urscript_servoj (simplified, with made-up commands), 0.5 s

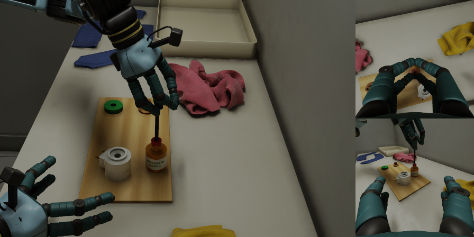R joints -25 22 11 130 -92 55 -151, 417 -151 111, 58 79 -20, 81 -59 0, 112, tips 19 -66 131, 19 66 131, -19 66 131, -19 -66 131. L joints 69 17 -61 96 -133 97 -39, 555 15 171, 47 -10 -88, -22 -98 -1, 0, tips 19 7 130, 19 -7 130, -19 -10 131, -19 10 131. Torso joints 649. Camera 561 -605 587, 3 81 -59, 100 0 4
right: servoj([-0.4352, 0.3876, 0.1990, 2.2716, -1.6010, 0.9545, -2.6281])
right: rq_move(0)
right: set_thumb([0.019, -0.066, 0.131])
right: set_index([0.019, 0.066, 0.131])
right: set_middle([-0.019, 0.066, 0.131])
right: set_ring([-0.019, -0.066, 0.131])
left: servoj([1.2066, 0.2974, -1.0636, 1.6729, -2.3251, 1.6861, -0.6851])
left: rq_move(255)
left: set_thumb([0.019, 0.007, 0.130])
left: set_index([0.019, -0.007, 0.130])
left: set_middle([-0.019, -0.010, 0.131])
left: set_ring([-0.019, 0.010, 0.131])
set_torso([0.649])

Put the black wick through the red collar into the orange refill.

left: servoj([1.1738, 0.3120, -1.0870, 1.6805, -2.3481, 1.6496, -0.6784])
left: set_thumb([0.019, 0.005, 0.130])
left: set_index([0.019, -0.004, 0.129])
left: set_middle([-0.019, -0.005, 0.129])
left: set_ring([-0.019, 0.004, 0.129])
